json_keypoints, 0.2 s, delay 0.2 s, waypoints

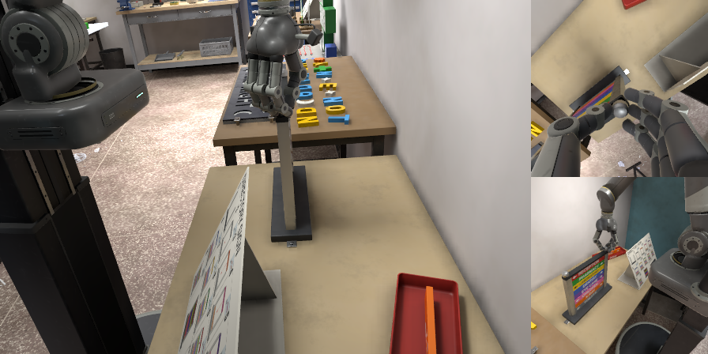R 475 105 341, 0 0 -100, -55 -83 0, 25, tips 0 -24 175, 30 16 177, 0 24 179, -30 17 177. Base. Camera 607 -716 623, -19 86 -48, 98 17 -9
{"arm": {"points": [475.3, 104.9, 460.5, 487.9, 124.0, 340.6, 463.0, 86.5, 340.5], "thumb": [0.0, -23.9, 175.5], "index": [30.3, 16.0, 176.9], "middle": [0.0, 24.4, 179.0], "ring": [-30.3, 16.7, 176.8]}, "base": [0.0, 0.0, 0.000]}

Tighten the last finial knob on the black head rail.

{"arm": {"points": [474.3, 105.3, 461.2, 493.2, 122.7, 341.3, 455.9, 88.3, 341.1], "thumb": [0.0, -27.8, 175.6], "index": [30.3, 21.8, 177.0], "middle": [0.0, 27.7, 179.1], "ring": [-30.3, 22.6, 176.9]}, "base": [0.2, 0.1, 0.000]}
